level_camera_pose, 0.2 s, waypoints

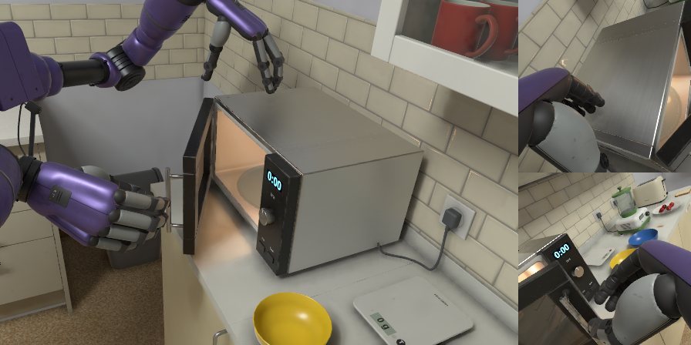R -194 565 842, 61 49 63, 72 -1 -69, 29, tips 26 54 217, 37 109 219, 7 109 219, -21 110 213, -48 114 191. L -27 410 1280, 0 100 0, -95 0 30, 168, tips 26 19 216, 37 -182 218, 7 -183 219, -22 -184 213, -49 -181 180. Camera 693, 4 49 87, 100 -8 0
R452641460561549563572499431029t500500500i500500500m500500500r500500500l500500500 L493603570500600500405500530168t500500500i500500500m500500500r500500500l500500500

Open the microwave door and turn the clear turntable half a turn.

R456641455553559561577497436029t501500500r500499500
